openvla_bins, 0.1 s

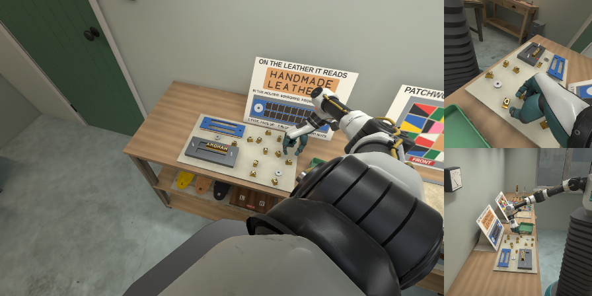R 289 18 813, -3 84 54, -100 -7 5, 15, tips 15 26 124, 15 68 126, 6 44 74, -10 40 66, -21 39 59. Base. Head -38 55. Camera 739, 0 -57 -82

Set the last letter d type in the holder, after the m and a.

127 135 128 128 127 127 41 128 128 128 128 128 128 128 128 128 128 128 128 128 128 128 128 128 128 128 128
